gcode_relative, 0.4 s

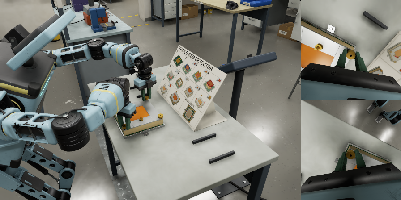R 507 -140 64, 1 0 -100, -81 59 -1, 25. L 629 80 64, 0 0 -100, 86 52 0, 25. Base. Camera 554 -1004 749, 7 84 -54, 99 -12 -5

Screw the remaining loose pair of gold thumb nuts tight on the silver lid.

T1 G91 G1 X-0.3 Y-0.4 Z-0.1 A0.0 B0.0 C-6.7 S0.0
T2 G91 G1 X0.0 Y0.0 Z0.0 A0.0 B0.0 C-6.7 S0.0
